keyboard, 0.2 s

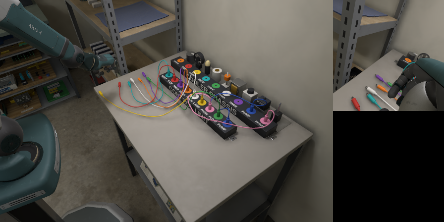R -297 543 822, -17 92 35, 76 -9 64, 11, tips 17 29 106, 17 66 108, 6 43 74. Base. Camera 1537, -5 69 72, 100 8 0

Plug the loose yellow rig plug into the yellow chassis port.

> a23 f38 w7 j2
